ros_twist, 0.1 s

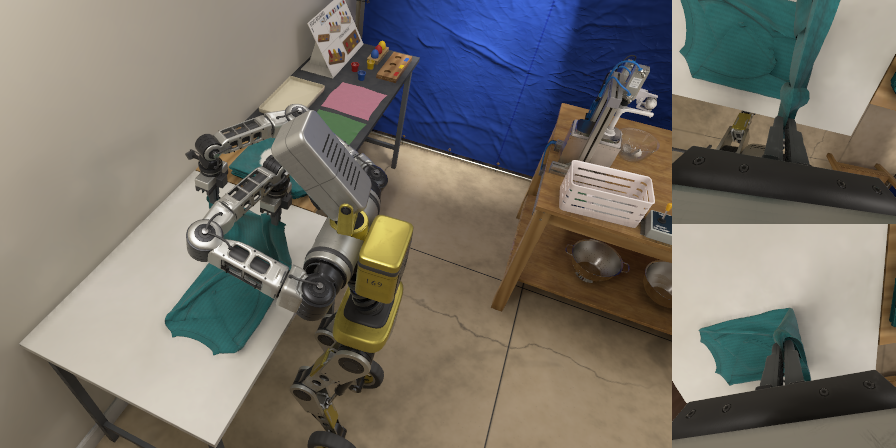R 506 -74 281, 7 0 -100, -4 -100 0, 4. L 287 -62 285, 5 0 -100, -4 -100 0, 5. Base. Camera -203 871 1385, 21 -65 -73, -94 -35 4

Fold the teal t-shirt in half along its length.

right_twist: {linear: {x: -0.012, y: -0.079, z: 0.000}, angular: {x: 0.00, y: 0.00, z: -0.14}}
right_gripper: {position: 0.000}
left_twist: {linear: {x: -0.012, y: -0.043, z: 0.000}, angular: {x: 0.00, y: 0.00, z: -0.16}}
left_gripper: {position: 0.000}
cmd_vel: {linear: {x: 0.000, y: 0.000}, angular: {z: 0.17}}
